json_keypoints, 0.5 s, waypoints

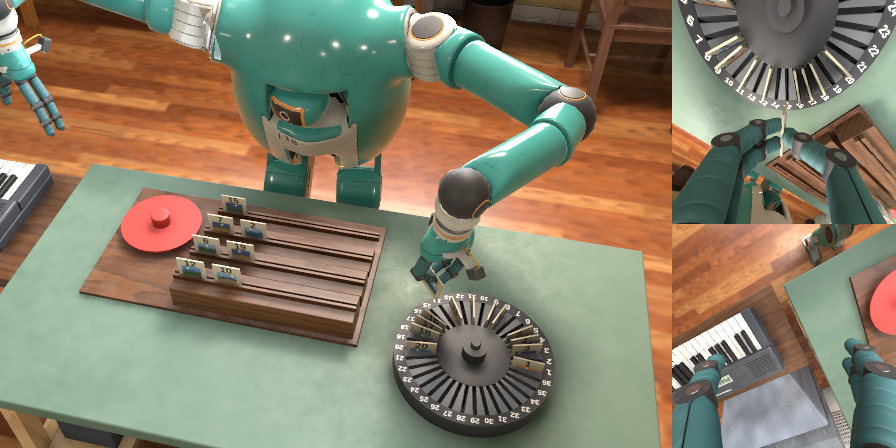R 272 -522 192, 0 0 -100, 48 88 0, 126, tips 0 -75 146, 12 74 147, -12 74 147. L 515 274 122, -20 -8 -98, 60 -80 -5, 0, tips 0 5 144, 12 -8 146, -12 -8 146. Base. Camera 1322 217 1039, -70 -9 -71, -14 99 0
{"right": {"points": [272.5, -522.0, 312.2, 237.4, -586.3, 192.4, 307.5, -458.1, 192.0], "thumb": [0.0, -74.9, 145.6], "index": [11.5, 73.7, 146.7], "middle": [-11.5, 73.7, 146.7]}, "left": {"points": [538.8, 284.4, 239.3, 521.2, 266.4, 121.6, 509.3, 282.5, 122.6], "thumb": [0.0, 5.4, 144.4], "index": [11.5, -8.0, 146.0], "middle": [-11.5, -8.0, 146.0]}, "base": [0.0, 0.0, 0.000]}

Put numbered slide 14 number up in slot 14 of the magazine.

{"right": {"points": [272.6, -522.0, 312.1, 237.4, -586.3, 192.3, 307.6, -458.2, 191.9], "index": [11.5, 73.6, 146.8], "middle": [-11.5, 73.6, 146.8]}, "left": {"points": [562.9, 315.4, 234.0, 540.8, 299.3, 116.7, 530.6, 316.4, 118.0], "thumb": [0.0, -24.1, 123.5], "index": [11.5, 16.9, 131.9], "middle": [-11.5, 16.9, 131.9]}, "base": [-0.1, 0.2, 0.000]}
